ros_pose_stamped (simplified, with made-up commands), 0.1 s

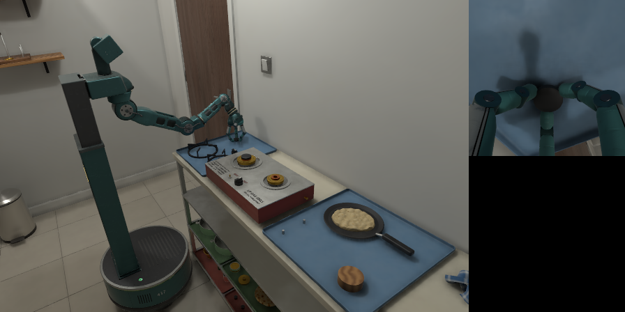R 657 -76 22, 0 0 -100, -51 86 0, 33, tips 0 -23 152, 23 13 152, -21 12 152. Base. Camera -173 -1580 789, 42 78 -46, 86 -50 -7
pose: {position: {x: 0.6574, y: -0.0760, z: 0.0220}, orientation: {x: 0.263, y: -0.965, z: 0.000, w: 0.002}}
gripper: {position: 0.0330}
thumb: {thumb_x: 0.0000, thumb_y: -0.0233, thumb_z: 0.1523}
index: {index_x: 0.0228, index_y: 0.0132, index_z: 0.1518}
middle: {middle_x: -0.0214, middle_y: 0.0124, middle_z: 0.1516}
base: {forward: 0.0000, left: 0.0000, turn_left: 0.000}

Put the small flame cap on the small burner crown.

pose: {position: {x: 0.6573, y: -0.0760, z: 0.0237}, orientation: {x: 0.263, y: -0.965, z: 0.000, w: 0.002}}
gripper: {position: 0.0182}
thumb: {thumb_x: 0.0000, thumb_y: -0.0131, thumb_z: 0.1483}
index: {index_x: 0.0110, index_y: 0.0059, index_z: 0.1466}
middle: {middle_x: -0.0121, middle_y: 0.0067, middle_z: 0.1475}
